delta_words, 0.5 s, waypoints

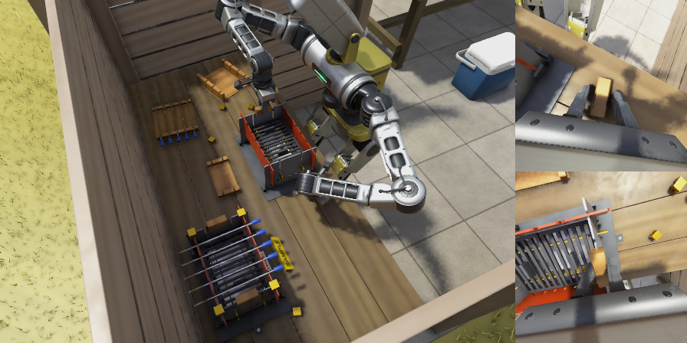R -18 932 909, -1 100 0, -39 0 92, 21. L 199 1073 618, 42 85 33, 62 0 -79, 42. Base. Camera 1096, -3 83 56, 100 4 0

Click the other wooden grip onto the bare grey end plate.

R down 14 tipaway 0 close 20 L down 3 cw 1 close 40
